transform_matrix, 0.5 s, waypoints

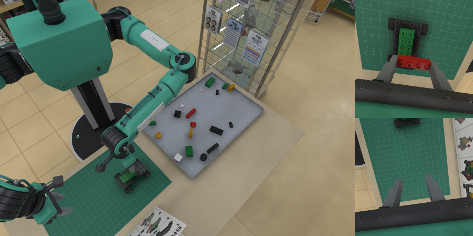R 645 -263 212, -4 26 -96, 99 15 1, 46. L 585 -30 102, -1 1 -100, -99 -14 1, 63. Base. Camera 977 -63 963, -45 32 -84, 56 83 1
right matrix: -0.151 0.988 -0.035 0.645 0.953 0.155 0.261 -0.263 0.264 0.006 -0.965 0.212; gripper: 0.046
left matrix: 0.139 -0.990 -0.011 0.585 -0.990 -0.139 0.008 -0.030 -0.009 0.010 -1.000 0.102; gripper: 0.063
base: 0.000 0.000 0.000

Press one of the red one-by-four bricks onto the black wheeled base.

right matrix: -0.151 0.988 -0.035 0.645 0.953 0.155 0.260 -0.263 0.262 0.006 -0.965 0.212
left matrix: 0.157 -0.988 0.002 0.615 -0.988 -0.157 0.001 -0.087 0.000 -0.002 -1.000 0.084; gripper: 0.053
